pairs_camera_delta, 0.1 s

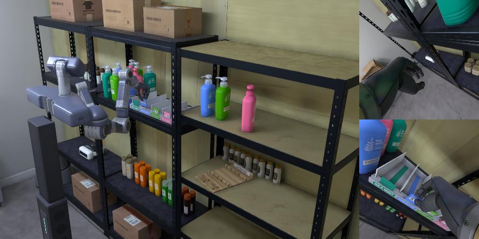R -232 -131 2301, 9 88 47, 68 -40 62, 0, tips 15 40 123, 23 53 125, 5 53 125, -10 43 56, -22 42 51. L -675 -78 2615, -1 91 42, 28 41 -87, 12, tips 15 -33 124, 24 -60 125, 6 -60 125, -10 -40 66, -21 -39 60. Base. Camera 1139, 0 -93 -37

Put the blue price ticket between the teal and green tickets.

R: position x=+12 y=+0 z=+12 rotation rx=-2.1 ry=-0.3 rz=+2.8 grip=+1 thumb thumb_x=+0 thumb_y=+12 thumb_z=-4 index index_x=-1 index_y=-7 index_z=-3 middle middle_x=+0 middle_y=-6 middle_z=-3 ring ring_x=+0 ring_y=+0 ring_z=+0 little little_x=+0 little_y=+0 little_z=+0 | L: position x=+0 y=+0 z=+0 grip=+1 thumb thumb_x=+0 thumb_y=+0 thumb_z=+0 index index_x=+0 index_y=+1 index_z=+0 middle middle_x=+0 middle_y=+0 middle_z=+0 ring ring_x=+0 ring_y=-1 ring_z=-1 little little_x=+0 little_y=+0 little_z=+0 | base forward=+0 left=+0 turn_left=+0.0
